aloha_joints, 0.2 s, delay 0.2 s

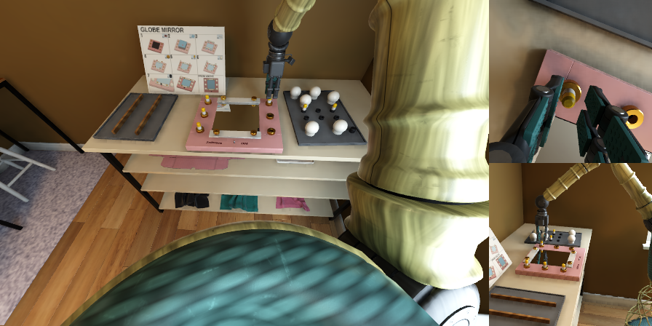R joints 144 10 -8 95 -4 -47 95, 780 -383 91, 1 0 -100, -97 25 -1, 28. Torso joints 460. Base. Head -19 52. Camera 121 -25 521, 58 -20 -79, -33 -94 0
[2.505, 0.172, -0.144, 1.652, -0.063, -0.827, 1.652, 0.25, 0.460, 0.000, 0.000, 0.000, -0.333, 0.913]

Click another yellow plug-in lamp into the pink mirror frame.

[2.578, 0.251, -0.211, 1.670, -0.116, -0.863, 1.590, 0.25, 0.460, 0.000, 0.000, 0.001, -0.332, 0.913]
